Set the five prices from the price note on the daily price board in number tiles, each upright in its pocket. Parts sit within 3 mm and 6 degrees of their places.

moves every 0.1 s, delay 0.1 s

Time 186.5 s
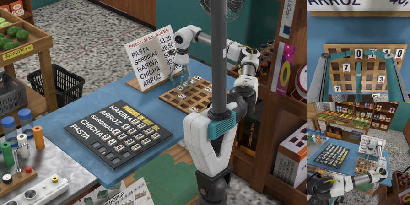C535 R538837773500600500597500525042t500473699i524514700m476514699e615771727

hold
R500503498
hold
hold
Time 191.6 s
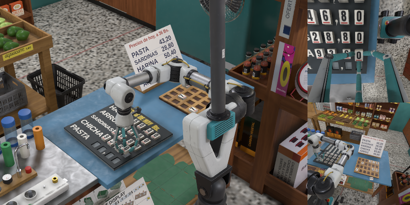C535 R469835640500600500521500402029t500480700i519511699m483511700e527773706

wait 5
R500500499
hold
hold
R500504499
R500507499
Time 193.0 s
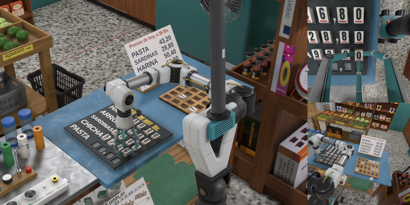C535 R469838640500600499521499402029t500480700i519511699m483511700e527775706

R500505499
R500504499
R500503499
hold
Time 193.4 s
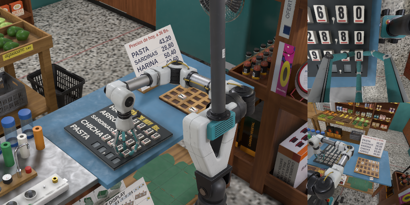C535 R469840640500600499521499402029t500480700i519511699m483511700e528776706

hold
Rt500501500i499499500m500499500
Rt500501500m500499500
Rt500499500i501500500m500501500
Rm500501500
Rt500498500i501501500m499501500
Rt500498500i502501500m498501500
Rt500496500i503502500m496502500
Rm496502500
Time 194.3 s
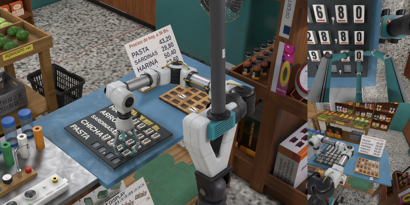C535 R469841640500600499521499402034t500477700i521512700m481512700e528776706

Rt500497500i503501500
Ri502501500m498501500
hold
R500499499
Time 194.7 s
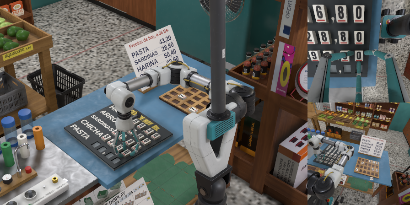C535 R469841640500600499521499402039t500475699i524514699m478513699e528776706

Rt500498500
R500498499
R500496498i499500500m500500501
R500491498i498499500m501500500
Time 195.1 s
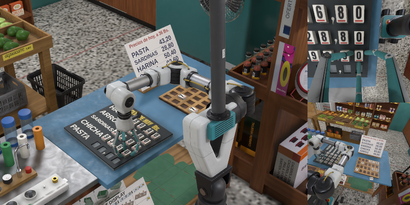C535 R469841640500600499521499402041t500474699i524514699m477514700e528776706

R501486499
R503483503501498500500t500501500
R508483508501497500500
R516486518501493500500m500499500
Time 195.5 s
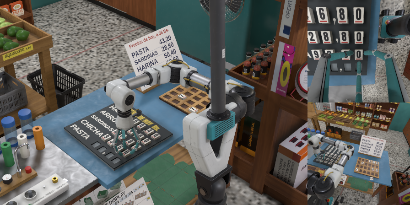C535 R469837640500600499521500402039t500473699i522513699m478514700e528775706

R525489529500490500500
R537493542500485500500
R546496554500482500500
R552498561500480499500
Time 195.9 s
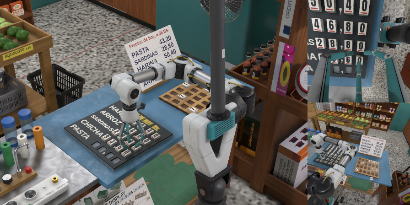C535 R478833650499600500533500405038t500474699i522513699m478513700e541773716

R555499563500479499500
R555499564500478499500
R555499563500478499500
R555499564501478499500
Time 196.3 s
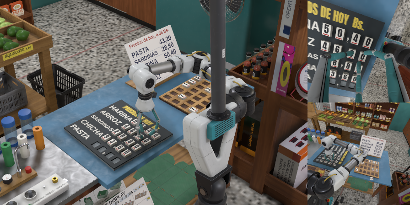C535 R495833671499600499553500415038t500474699i522513699m478513700e567773727

R555499564501478499500
R555499564501477499500
R555499564501477500500
R555499564501478500500e587494494
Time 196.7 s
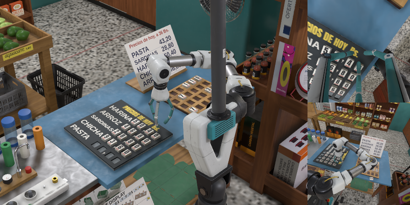C535 R512833691500600500572500431038t500474699i522513699m478513700e595773730

R556499564501478500500e583493488
R556499564500478499500e578493484
R556498564500477499500
R555498564500478499500
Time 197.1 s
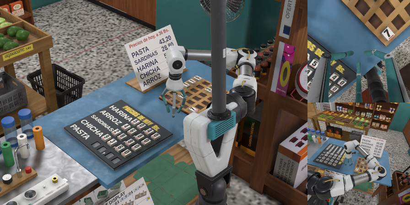C535 R530833712500600499587500450038t500474699i522513699m478513700e620771725

R555499564501478500500
R555499564501478500500
R556499564501477500500
R556498565501477500500
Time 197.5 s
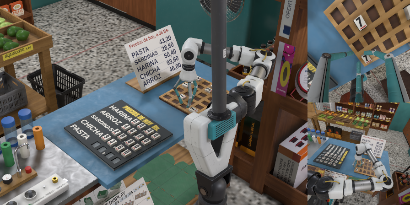C535 R548834732500600499596500472038t500474699i522513699m478513700e637770718

R556498564501477500500
R556498565501478500500
R555498564501478500500
R553499561501479499500
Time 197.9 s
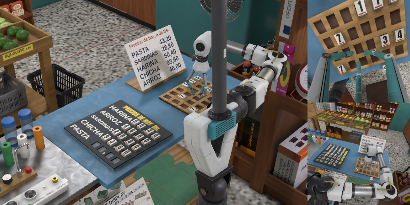C535 R565833753499600499600501496038t500474699i522513699m478513700e645769713

R549499557501480499500
R543501549501482499500
R535502540501486500500
R525504528501490500500
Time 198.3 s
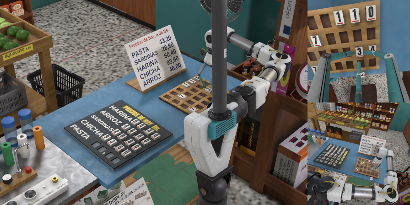C535 R581834771500600499598500517038t500474699i522513699m478513700e647769712

R516505518501493500500
hold
R504501503
hold
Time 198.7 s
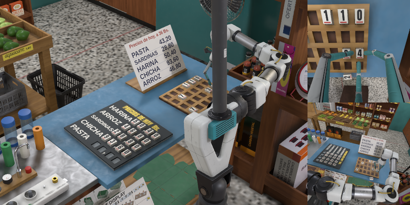C535 R586835777500600499597501525038t500474699i522513699m478513700e647769712

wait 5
R499498498
hold
hold
R499504498t500499500i502500500m498501500
R500510498
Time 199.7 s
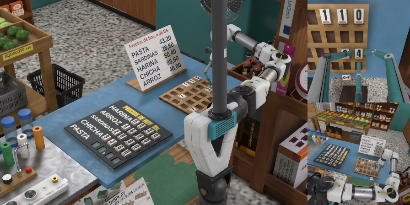C535 R586836777500600500597500525038t500474699i522513699m478513700e647769712

R500513498t500499500
R500512498
hold
hold
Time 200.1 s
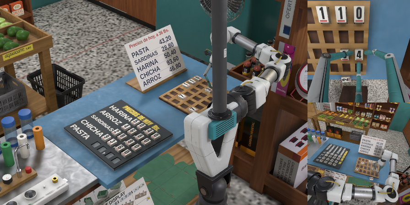C535 R586840777500600499597500525042t500473699i524513699m476514700e647770711

hold
hold
Rt500507500i493497500m507496500
hold
Rm505497500
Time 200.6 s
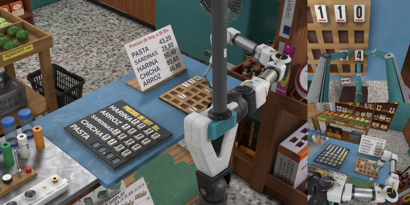C535 R586840777500600500597500525033t500477699i520512700m480512700e647770711

Rt500503500i496497500m502499500
Rt500504500i495496499m503498499
Rt500506500i493494499m505497499
Rt500507499i492493498m506497498
Rt500507498i491492497m507496498
Rt500508496i490491495m508496497
hold
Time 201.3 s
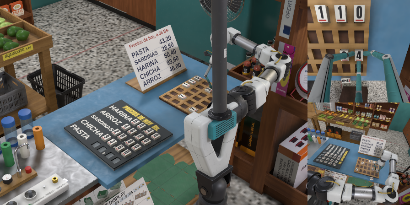C535 R586840777500600500597500525029t500480700i518511700m482510700e647770711

hold
hold
hold
R500492499
R499485498
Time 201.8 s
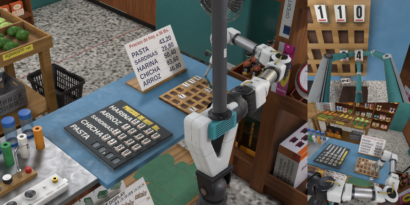C535 R586840777500600499597500525029t500480699i519511700m483510699e647770711

R496480495501501500500
R490480491501503500500e498495502
R480483483500506500500
R469487474500510500500
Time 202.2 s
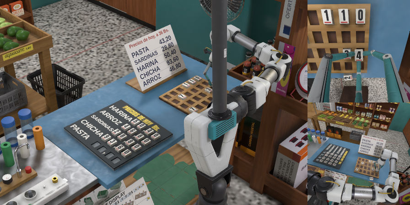C535 R584835775500600500597500523029t500480699i519511700m483510699e647768712

R455491463500514500500
R444495454500517500500
R437497448500519500500
R434498446499520500500
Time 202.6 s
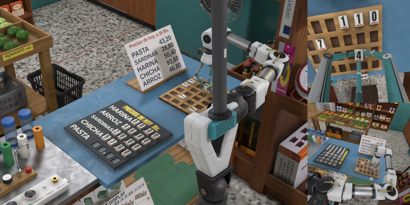C535 R568833763500600501600500506029t500480699i519510700m483510699e643769715

R433498445499520500500e466503519
R433498445499521500500e461502520
R433499444500521500500
R433499444500521500500
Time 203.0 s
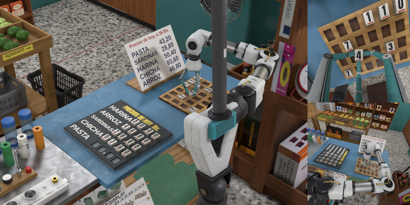C535 R549833749500600500599500487029t500480699i519510700m483510699e634770719

R433499444500521500500
R433498445499521501500
R433498445499521501500e439504515
R433499445499521501500e435503512
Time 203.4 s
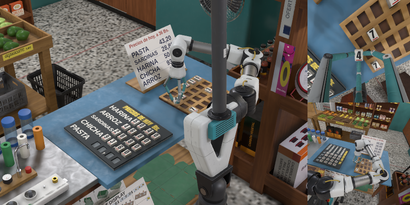C535 R525833730500600500593500462029t500480699i519510700m483510699e613772727

R433499445500521501500
R433499445500521500500
R433499445500521500500
R433498445500520500500
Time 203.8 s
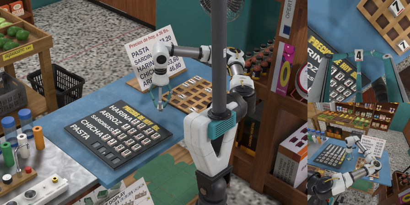C535 R504833713500600500582499442029t500480699i519510700m483510699e589772730

R433498444500520501500
R433498445500521501500
R433499445500521501500
R433499445500521501500
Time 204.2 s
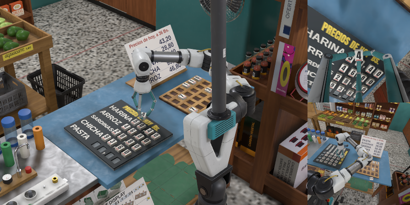C535 R482833696500600499567499425029t500480699i519510700m483510699e564773726

R433499444500520501500e426496471
R433499444500520501500
R433499445501521501500
R434499445501521501500
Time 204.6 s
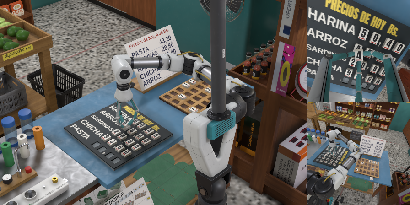C535 R461833680500600499548499412029t500480699i519510700m483510699e541772716

R436498447500520501500
R441499450500518501500
R449501458500516501500
R459504465500513501500
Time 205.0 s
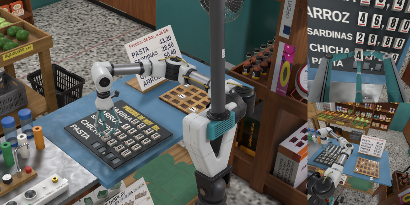C535 R441833664500600499529499404029t500480699i519510700m483510699e522770701

R471507475500509501500
R481508483500506501500
R490506491
R495503495
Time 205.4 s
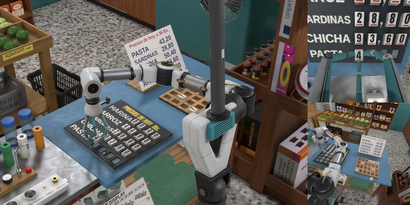C535 R433835658500600499521499402029t500480699i519510700m483510699e515771694

hold
R500500498
R500500498501500500500
R501499499
R501500499
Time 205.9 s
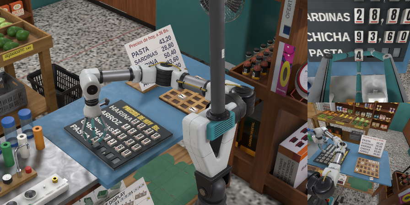C535 R433836658500600500520500402029t500480699i519510700m483510699e515771693

R501502499500501500500
R501506499500502500500
R501508499
R500508499
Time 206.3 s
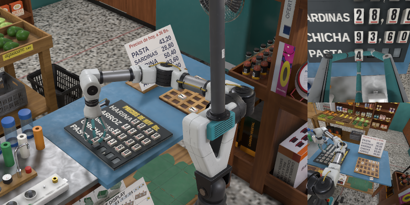C535 R433837658500600500519500402029t500480699i519510700m483510699e515772693

R500507498
R500506498
R500505498
R500505499
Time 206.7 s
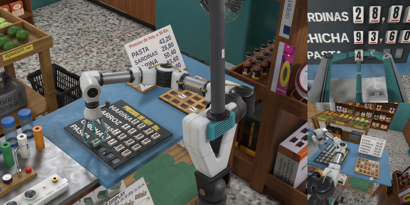C535 R433839658500600500519500402029t500480699i518511699m483510699e515773693

hold
hold
hold
Rt500500501i499500500m500499500
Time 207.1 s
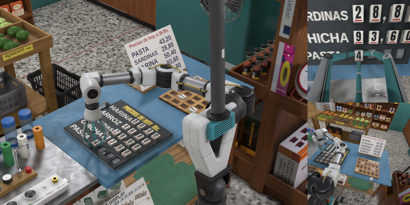C535 R433840658500600500519500402030t500479700i519511700m482511699e515774693

Rt500500501m500499500
Rt500500499i501500500m500501500
R501499499t500500499i501500500m500501500
Rt500498500i501500500m499501500
R501496499t500497500i502501500m498501500
R500491499t500496500i504501500m497502500
R500485499t500498500i503501500
R504482501500499500500t500499500m497501500
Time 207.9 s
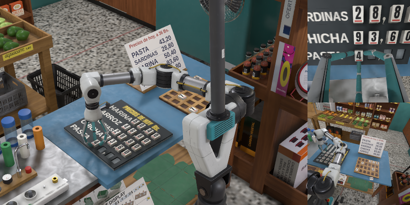C535 R433839658500600500519500402038t500474699i523513700m479513700e515773694

R510482506500497500500t500499500
R520485514500493500500
R531489524500490500500
R545493534500485499500
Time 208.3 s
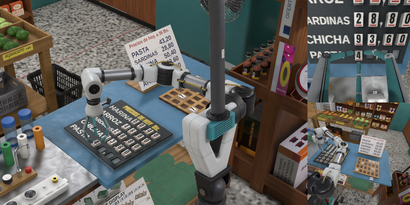C535 R437834660499600500523500403041t500473699i523513700m477514700e519770699

R557496543500482499500
R565498549500479499500
R568499551500478499500
R569499552500478499500
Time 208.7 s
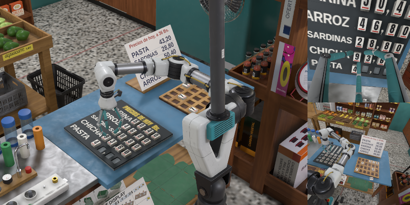C535 R454833674499600500541500409041t500473699i523513700m477514700e537771714

R568499551500478499500
R568499551500477499500
R568499551500477499500
R568499551500477499500
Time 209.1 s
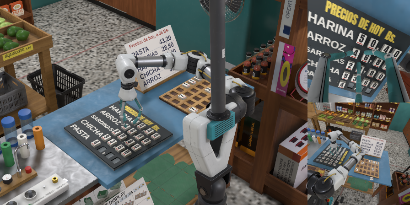C535 R476833691499600500562500422041t500473699i523513700m477514700e561772725

R568499551500478499500
R568499552500478499500
R568499552500478499500
R568499552500478499500
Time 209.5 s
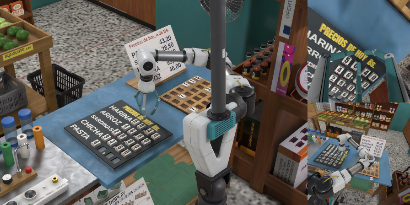C535 R497833707499600500579500439041t500473699i523513700m477514700e586772730

R568499551500477499500
R568498551501477500500
R568498551501477500500
R568498551501478500500
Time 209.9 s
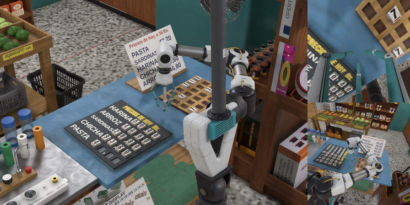C535 R519833724499600500592500460041t500473699i523513700m477514700e610772728

R568499552500478499500
R568499552500478499500
R568499552500477499500
R568498552501477500500
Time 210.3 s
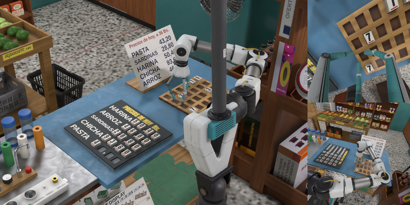C535 R541833740500600499599500483041t500473699i523513700m477514700e629771722

R568498551501477500500
R565498549501478500500
R561499546501480499500
R552500539501483499500
